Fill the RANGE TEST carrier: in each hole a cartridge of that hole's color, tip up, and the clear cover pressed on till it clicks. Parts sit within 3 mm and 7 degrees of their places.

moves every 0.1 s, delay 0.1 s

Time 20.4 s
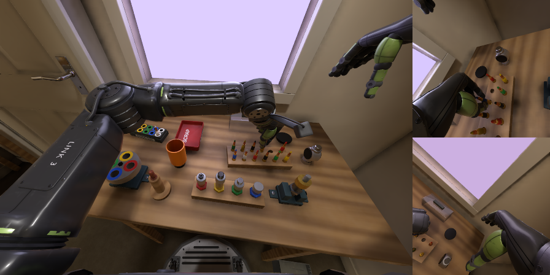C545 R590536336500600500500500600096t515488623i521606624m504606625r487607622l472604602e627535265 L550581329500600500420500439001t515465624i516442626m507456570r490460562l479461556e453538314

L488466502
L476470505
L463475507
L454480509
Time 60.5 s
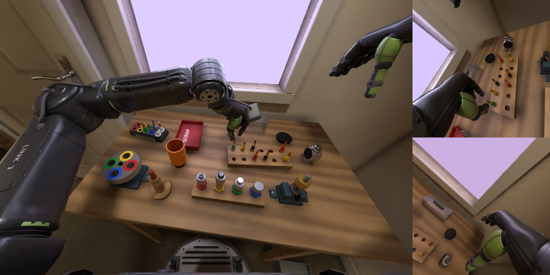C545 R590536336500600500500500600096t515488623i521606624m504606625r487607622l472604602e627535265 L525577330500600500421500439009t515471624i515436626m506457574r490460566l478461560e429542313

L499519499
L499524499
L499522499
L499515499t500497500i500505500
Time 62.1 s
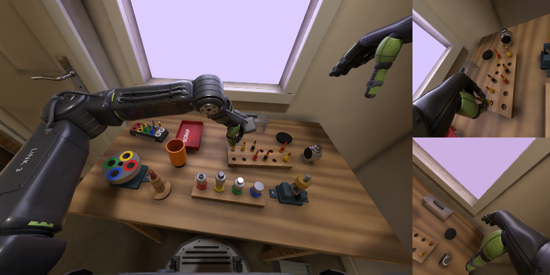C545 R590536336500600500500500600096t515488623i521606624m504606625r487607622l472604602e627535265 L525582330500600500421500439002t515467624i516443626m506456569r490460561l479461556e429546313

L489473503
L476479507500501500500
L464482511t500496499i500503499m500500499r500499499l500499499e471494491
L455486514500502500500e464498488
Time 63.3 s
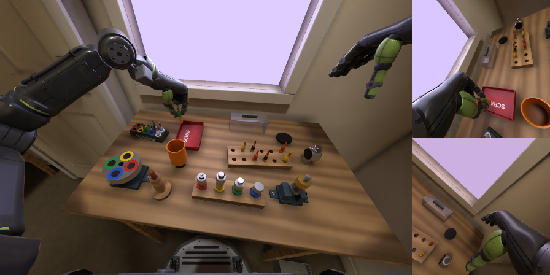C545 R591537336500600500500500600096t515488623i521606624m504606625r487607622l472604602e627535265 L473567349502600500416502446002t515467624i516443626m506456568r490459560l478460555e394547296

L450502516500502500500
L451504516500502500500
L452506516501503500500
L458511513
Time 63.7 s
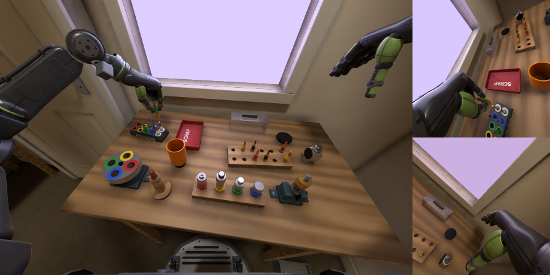C545 R591536336500600500500500600096t515488623i521606624m504606625r487607622l472604602e627535265 L455568355502600500414502449002t515467624i516443626m506456568r490459560l478460555e389549291

L467515510500501500500
L481520506
L493522502
L499520499e496505495
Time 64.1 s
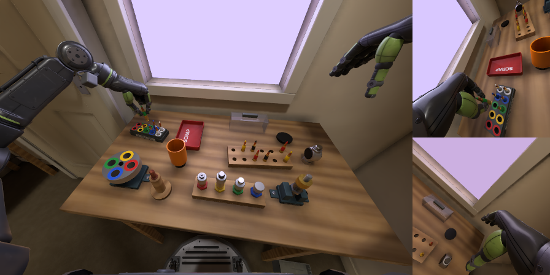C545 R591536336500600500500500600096t515488623i521606624m504606625r487607622l472604602e628535265 L443576359502600500413502450002t515467624i516443626m506456568r490459560l478460555e386553288

L500516498
L500509499
hold
hold
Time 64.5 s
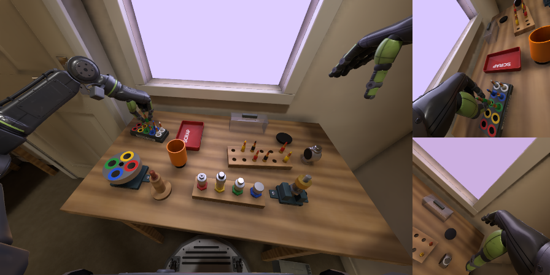C545 R591537336500600500500500600096t515488623i521606624m504606625r487607622l472604602e628535265 L443582359502600500413502450002t515467624i516443626m506456568r490459560l478460555e385555286

hold
L500499499
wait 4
L499500498
L499502498
L500502499
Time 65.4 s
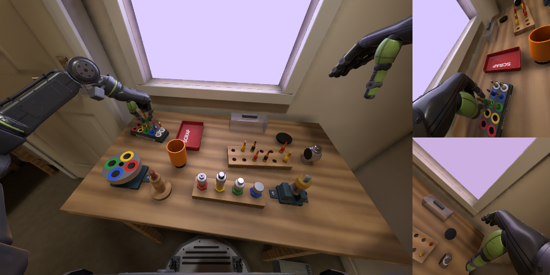C545 R591537336500600500500500600096t515488623i521606624m504606625r487607622l472604602e628535265 L443583359502600500413502450002t515467624i516443626m506456568r490459560l478460555e384556286

L500502500
L500503500
L500504499
L500504499
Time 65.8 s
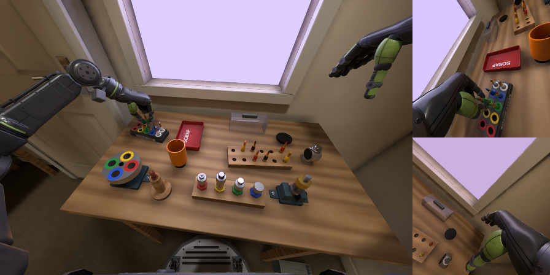C545 R591537336500600500500500600096t515488623i521606624m504606625r487607622l472604602e628535265 L443585359502600500413502450002t515467624i516443626m506456568r490459560l478460555e384556286

L500504499
L500504499
L500503499500500501500
L500503499
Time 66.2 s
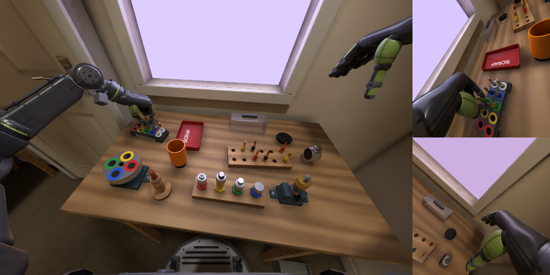C545 R591537336500600500500500600096t515488623i521606624m504606625r487607622l472604602e628535265 L443587359501600500413501450002t515467624i516443626m506456568r490459560l478460555e384557286

L500504499
L500505499
L500504499
L500504499
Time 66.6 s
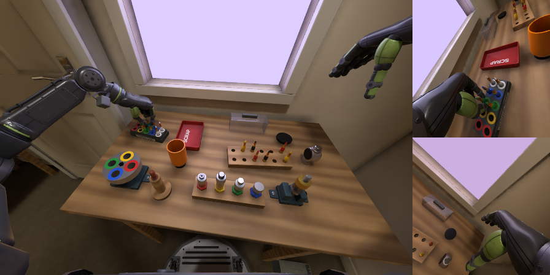C545 R591537336500600500500500600096t515488623i521606624m504606625r487607622l472604602e628535265 L443589359501600500413501450002t515467624i516443626m506456568r490459560l478460555e384558286

hold
hold
hold
L499499499t500498499i500502499
L499500499t500499500i500501500
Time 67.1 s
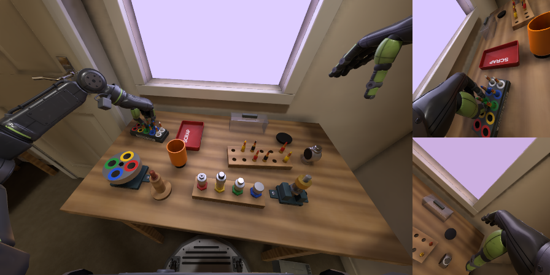C545 R591537336500600500500500600096t515488623i521606624m504606625r487607622l472604602e628535265 L443590359501600500413501450002t515467624i516443626m506456568r490459560l478460555e384558286

Lt500502500i500498500
L500498500t500504500i500496500
L500495500t500505500i499495500
L500489499t500503500i499494500m500500501r500500501
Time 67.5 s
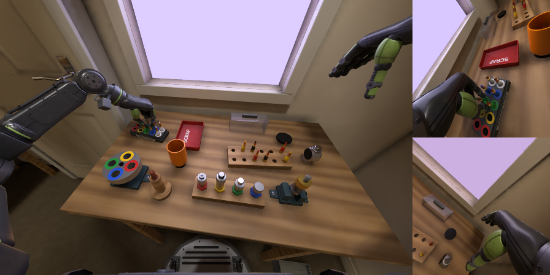C545 R591537336500600500500500600096t515488623i521606624m504606625r487607622l472604602e628535265 L443590359501600500413501450006t515469624i516441626m506456568r490459560l478460555e384558286

L500482499t501500500m500500502r500500502l500500502
L501475499m500501503
L506472497t500499500i500499500m500501503r500500502
L517475493m500500503r500500502l500500502
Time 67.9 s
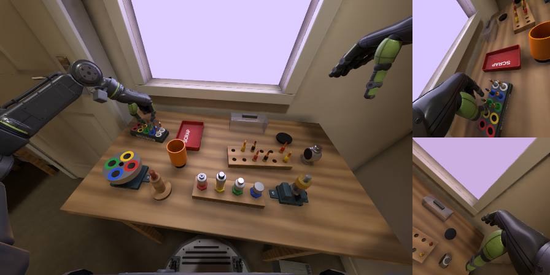C545 R591537336500600500500500600096t515488623i521606624m504606625r487607622l472604602e628535265 L443583359501600500413501450009t515471624i515436626m506456570r490459562l478460556e385556287

L529479490500499500500r500500502
L540483487500498500500m500499502r500500502
L547485484500498500500
L550488483500498500500m500500501r500501501l501501501
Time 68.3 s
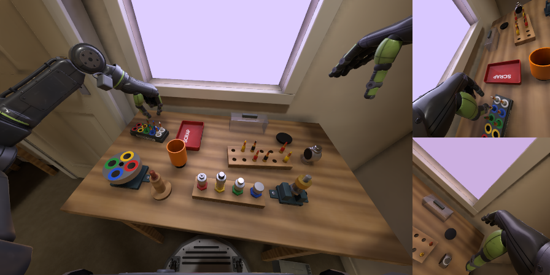C545 R591537336500600500500500600096t515488623i521606624m504606625r487607622l472604602e628535265 L455574356501600500414501449009t515470624i515436626m506456573r490459564l478460558e388552291

L550491483500498500500r500501501
L549493483500498500500
L549494483500498500500
L550495483
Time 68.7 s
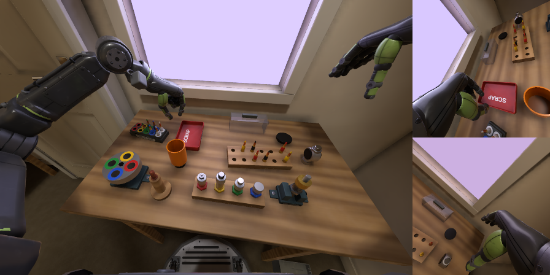C545 R591537336500600500500500600096t515488623i521606624m504606625r487607622l472604602e627535265 L480570347500600500416500446009t515470624i515436626m506456574r490460566l479461559e399549300

L550496482500498500500
L549498482
L549499483500498500500
L550500483500498500500
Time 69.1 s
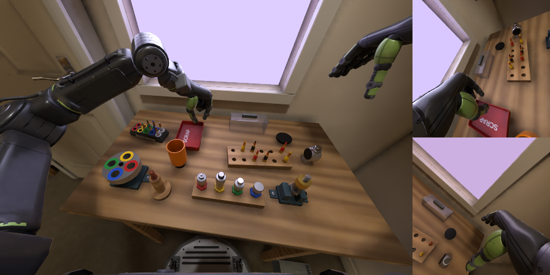C545 R591537336500600500500500600096t515488623i521606624m504606625r487607622l472604602e627535265 L502569340500600500417500444009t515470624i515436626m506456574r490460566l479461559e414545309

L549502483500498499500
L548504483500498499500
L544507484500498500500
L537510486500498500500
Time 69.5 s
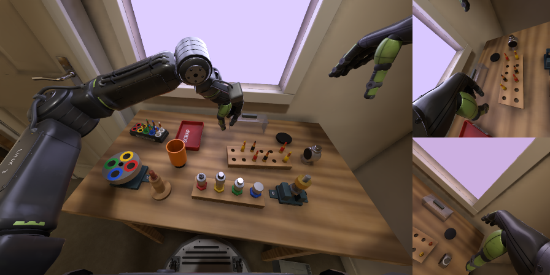C545 R590537336500600500500500600096t515488623i521606624m504606625r487607622l472604602e627535265 L521570334500600500419500441009t515470624i515436626m506456574r490460566l479461559e428544313

L526512490
L514513494
L504511497
L500505499
